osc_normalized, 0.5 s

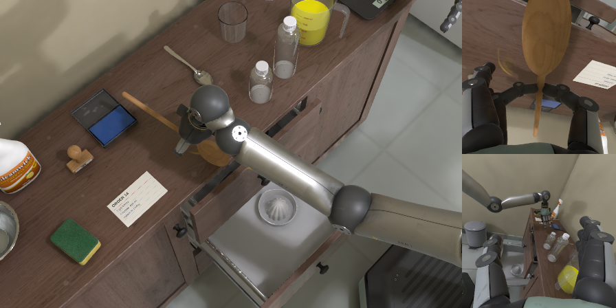R 538 -138 1100, 17 98 -7, 91 -13 39, 126, tips 0 -75 145, 23 74 147, 0 74 147, -23 74 147. L 744 394 878, 32 5 -95, -23 97 -3, 4, tips 0 14 128, 23 -77 145, 0 -8 129, -23 -88 141. Camera 219 738 2017, 33 -30 -89, -69 -72 -2

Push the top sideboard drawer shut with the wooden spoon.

[0.000, 0.000, 0.000, 0.000, 0.000, 0.000, -1.00, 0.000, 0.000, 0.000, 0.000, 0.000, 0.000, 0.000, 0.000, 0.000, 0.000, 0.000, 0.000, -0.176, 0.114, 0.075, -0.038, -0.375, 0.455, 1.00, 0.000, 0.000, 0.000, 0.000, 0.000, 0.000, 0.000, 0.000, 0.000, 0.000, 0.000, 0.000]
